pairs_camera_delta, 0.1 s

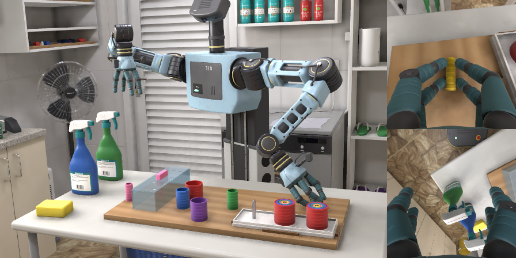R -259 -152 1934, 4 98 21, 61 14 -78, 112, tips 19 -66 131, 19 66 131, -19 66 131, -19 -66 131. L 369 216 1485, 63 74 -21, -51 20 -83, 10, tips 18 13 131, 19 -14 131, -19 -17 131, -19 14 131. Base. Camera 1414, -4 -98 -21

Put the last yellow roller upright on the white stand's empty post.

R: position x=+0 y=+0 z=+0 rotation rx=-0.1 ry=+0.0 rz=+0.0 | L: position x=+0 y=+0 z=+0 grip=-9 thumb thumb_x=+0 thumb_y=-5 thumb_z=+0 index index_x=+0 index_y=+5 index_z=+0 ring ring_x=+0 ring_y=+0 ring_z=+0
